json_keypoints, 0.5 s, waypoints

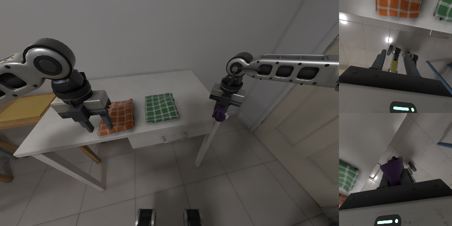R 474 -216 242, 0 0 -100, -47 -88 0, 21. L 347 223 303, 0 0 -100, 16 -99 0, 49. Base. Head 0 45. Camera 121 0 591, 71 0 -71, 0 -100 0
{"right": {"points": [474.0, -216.1, 362.1, 484.0, -198.0, 242.2, 464.9, -234.0, 242.1]}, "left": {"points": [347.1, 223.1, 423.0, 352.9, 188.9, 303.1, 341.7, 257.0, 303.0]}, "base": [0.0, 0.0, 0.000], "head": [0.001, 0.783]}

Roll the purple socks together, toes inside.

{"right": {"points": [474.1, -216.1, 362.1, 483.7, -198.8, 242.2, 465.4, -233.2, 242.1]}, "left": {"points": [347.3, 223.0, 423.0, 353.1, 188.9, 303.0, 341.9, 257.0, 303.0]}, "base": [-14.7, -0.1, 0.028], "head": [0.002, 0.781]}
